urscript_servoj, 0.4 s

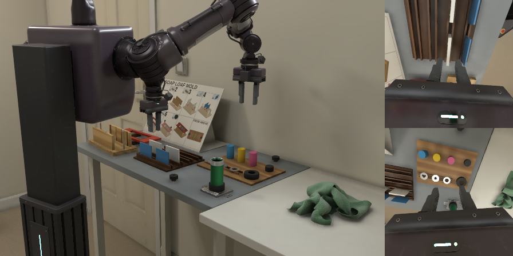R joints 133 39 -141 86 -72 33 128, 542 -320 271, 0 0 -100, 0 -100 0, 43. L joints 102 20 -113 96 -70 9 59, 473 64 127, 0 1 -100, -96 28 0, 26. Torso joints 815. Base. Camera -869 -961 570, 82 51 -25, 53 -85 0
servoj([2.3174, 0.6753, -2.4522, 1.5066, -1.2520, 0.5788, 2.2395]) # right
rq_move(156) # right
servoj([1.7761, 0.3496, -1.9790, 1.6737, -1.2219, 0.1544, 1.0311]) # left
rq_move(194) # left
set_torso([0.815])
set_base([0.000, 0.000, 0.0000])

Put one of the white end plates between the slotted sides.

servoj([2.3183, 0.6766, -2.4523, 1.5074, -1.2524, 0.5792, 2.2389]) # right
servoj([1.7426, 0.3247, -1.9913, 1.6456, -1.1972, 0.1307, 1.0337]) # left
set_base([0.000, 0.000, -0.0001])
